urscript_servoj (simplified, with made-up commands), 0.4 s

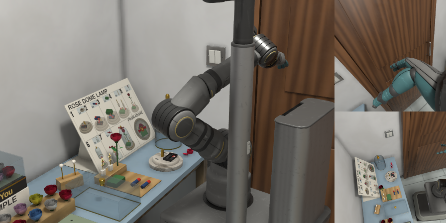R joints 101 -62 -9 131 26 56 40, 79 -232 491, 73 -49 -48, -60 -79 -11, 81, tips 13 -10 103, 18 89 104, 3 90 105. Torso joints 569. Base. Camera -570 1056 867, 59 -73 -35, -78 -62 -2
servoj([1.7612, -1.0848, -0.1591, 2.2938, 0.4614, 0.9843, 0.6926])
rq_move(0)
set_thumb([0.013, -0.010, 0.103])
set_index([0.018, 0.089, 0.104])
set_middle([0.003, 0.090, 0.105])
set_torso([0.569])
set_base([0.000, 0.000, 0.0000])

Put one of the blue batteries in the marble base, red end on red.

servoj([1.7598, -1.0740, -0.1534, 2.2912, 0.4637, 0.9769, 0.6940])
set_base([0.006, -0.021, 0.0001])
